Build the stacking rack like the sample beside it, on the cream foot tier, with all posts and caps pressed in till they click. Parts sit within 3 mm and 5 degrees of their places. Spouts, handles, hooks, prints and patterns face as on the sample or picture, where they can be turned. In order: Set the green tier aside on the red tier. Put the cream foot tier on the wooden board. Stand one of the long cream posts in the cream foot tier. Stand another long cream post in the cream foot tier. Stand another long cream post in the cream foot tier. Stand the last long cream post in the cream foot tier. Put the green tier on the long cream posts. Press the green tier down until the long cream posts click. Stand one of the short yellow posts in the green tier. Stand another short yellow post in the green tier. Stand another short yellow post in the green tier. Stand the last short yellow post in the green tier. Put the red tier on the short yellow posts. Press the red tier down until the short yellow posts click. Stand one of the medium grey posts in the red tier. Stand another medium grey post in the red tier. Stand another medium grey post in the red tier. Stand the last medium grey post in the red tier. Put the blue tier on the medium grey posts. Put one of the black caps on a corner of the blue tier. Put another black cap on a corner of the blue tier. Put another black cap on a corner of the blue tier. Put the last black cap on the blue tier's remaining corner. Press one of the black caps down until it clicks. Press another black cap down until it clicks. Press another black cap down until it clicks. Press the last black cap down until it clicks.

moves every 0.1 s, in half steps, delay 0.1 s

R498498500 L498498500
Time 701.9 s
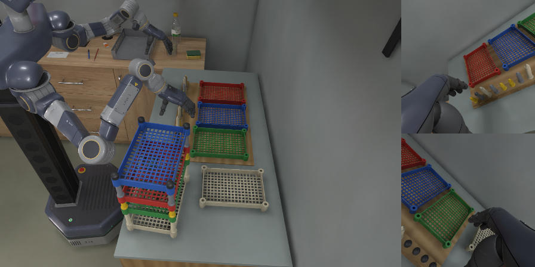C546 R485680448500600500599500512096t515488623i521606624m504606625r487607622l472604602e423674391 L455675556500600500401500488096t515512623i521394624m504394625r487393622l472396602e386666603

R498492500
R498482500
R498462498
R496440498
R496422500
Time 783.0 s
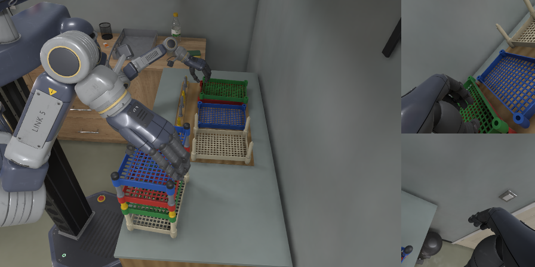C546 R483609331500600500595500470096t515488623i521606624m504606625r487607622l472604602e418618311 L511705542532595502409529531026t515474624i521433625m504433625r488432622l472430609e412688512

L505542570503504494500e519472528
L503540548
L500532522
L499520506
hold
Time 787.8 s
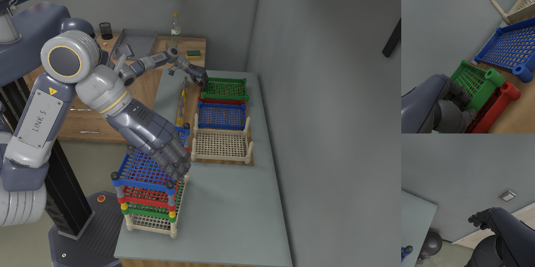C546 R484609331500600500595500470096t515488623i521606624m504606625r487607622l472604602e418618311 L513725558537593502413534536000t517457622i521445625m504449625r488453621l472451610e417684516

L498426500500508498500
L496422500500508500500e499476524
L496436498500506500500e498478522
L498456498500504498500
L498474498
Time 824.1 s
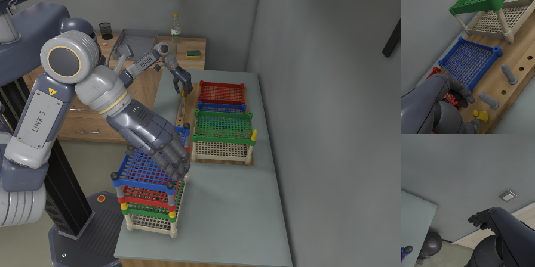C546 R483609331500600500595500470096t515488623i521606624m504606625r487607622l472604602e418618311 L486719533500600500408500539025t515473624i524433625m506433625r490460566l479461560e407695503

L498530498t500496500i500505500m500505500
L498520498t500496500i500505500m500505500
L496510500t500496500i500505500m500505500
L498502500t500496500i500505500m500505500
L498498500t500496500i500506500m500505500
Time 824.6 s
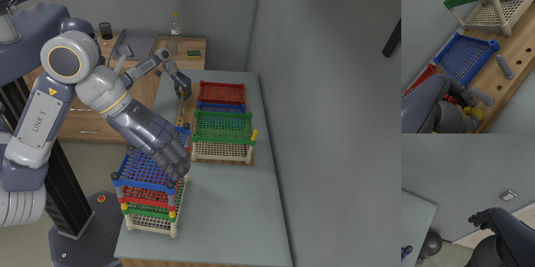C546 R483609331500600500595500470096t515488623i521606624m504606625r487607622l472604602e418618311 L486726533500600500408500539012t515467624i524440626m506441625r490460566l479461560e406696500

Lt500498499i500501499m500501499
Lt500493497i499502498m500502498r500500499l500500499
Lt501489496i499503498m500504497r500500497l500500497
L498496500t501488497i499505499l501500497
L498484500t501490497m500505498r500500497
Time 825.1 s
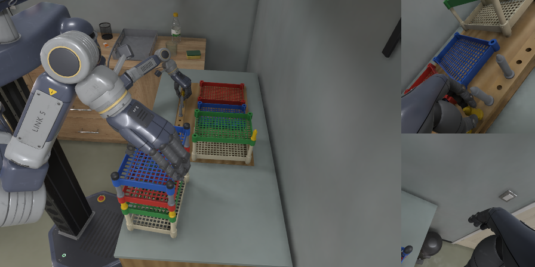C546 R483609331500600500595500470096t515488623i521606624m504606625r487607622l472604602e418618311 L486726533500600500408500539009t515466624i524442625m506442625r490460566l479461559e406696500

L498466498i499506498r500500497l501499497
L500438498m499506498r500500497
L504412496r500500497l500500498
L513398489i499504498r500500497l500500498
L526398477
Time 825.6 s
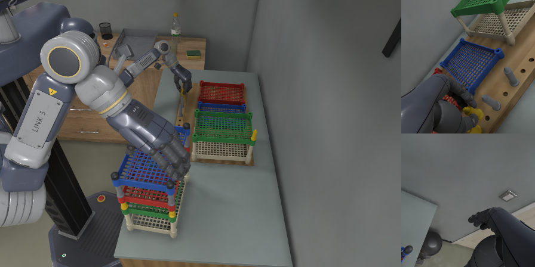C546 R483609331500600500595500470096t515488623i521606624m504606625r487607622l472604602e418618311 L486713533500600500408500539007t516465624i524443625m506442625r490460560l479460555e408694504

L542410463500496500500e540466538
L557424452500492500500r500499498l500499498
L570442442500488500500
L578458436500486500500
L581470431500486500500t500491497r499499499l500499499
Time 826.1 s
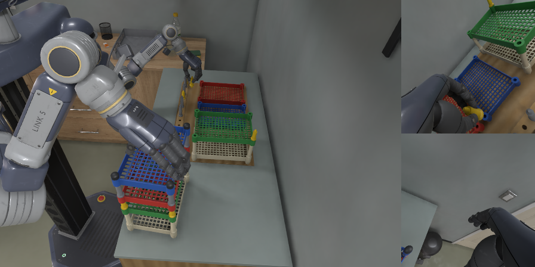C546 R483609331500600500595500470096t515488623i521606624m504606625r487607622l472604602e418618311 L498692524500600500406500535007t516465624i524443625m506442625r491460558l479460552e420686513

L583476431500488498500
L582476433500488498500e561470492
L582476433500488498500r500498500e563464489
L581476431500490498500e567462483
L581476431500490498500
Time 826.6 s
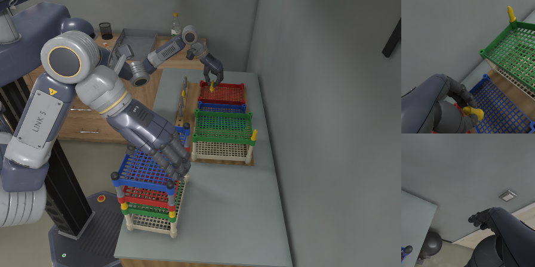C546 R483609331500600500595500470096t515488623i521606624m504606625r487607622l472604602e418618311 L524684504500600500403500523007t516465624i524443625m506442625r490459556l478458551e437678511

L584476433500488500500
L583476431500488500500
L581478431500486498500
L580484433502482498500
L576498438502488498500
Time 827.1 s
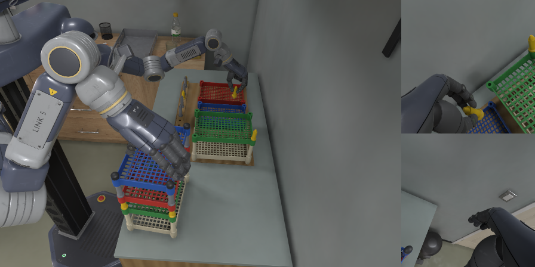C546 R484609331500600500595500470096t515488623i521606624m504606625r487607622l472604602e418618311 L548678485499600499401499511007t516465624i524443625m506442625r490457556l478458551e457665502

L569512445500494498500
L543524465
L516526484
L502518500
hold
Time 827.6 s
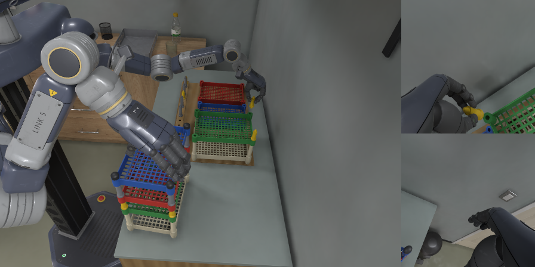C546 R484610331500600500595500470096t515488623i521606624m504606625r487607622l472604602e418618311 L563681473499600500400499505007t516465624i524443625m506442625r490457556l478458551e466657490

hold
hold
hold
hold
hold
hold
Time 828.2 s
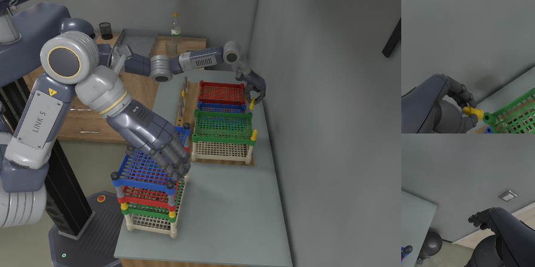C546 R483609331500600500595500470096t515488623i521606624m504606625r487607622l472604602e418618311 L564682473500600500400500505007t516465624i524443625m506442625r490457556l478458551e466658490

L494498501
hold
hold
hold
L498508498502500498500
L498516496506500497500e496506500
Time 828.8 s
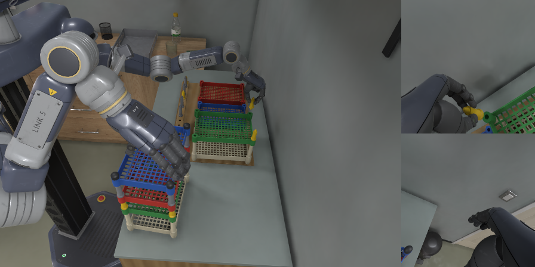C546 R483609331500600500595500470096t515488623i521606624m504606625r487607622l472604602e418618311 L564683473500600500400500505007t516465624i524443625m506442625r490457556l478458551e466658491

L498522496506500497500e496506502
L498522496506500495500t499491497m500506497r500500499
L496522498
L496520500
L498516500
